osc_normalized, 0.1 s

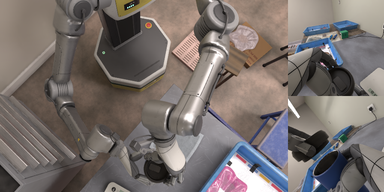R 702 -304 184, 49 83 -25, 87 -50 3, 71, tips 12 8 134, 25 94 135, 7 96 135, -11 98 131. L 707 -314 285, 11 -43 -90, -97 -24 0, 77, tips 10 4 134, 26 -88 135, 7 -90 135, -11 -84 132. Camera 609 -308 1017, -17 12 -98, 55 83 0

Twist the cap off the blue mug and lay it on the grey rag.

[0.000, 0.000, 0.000, 0.000, 0.000, 0.000, -0.08, 0.000, 0.000, 0.000, 0.000, 0.000, 0.000, 0.000, 0.000, 0.000, 0.000, 0.000, 0.000, 0.000, 0.004, -0.003, 0.000, 0.000, 0.000, -0.21, 0.000, 0.000, 0.000, 0.000, 0.000, 0.000, 0.000, 0.000, 0.000, 0.000, 0.000, 0.000]
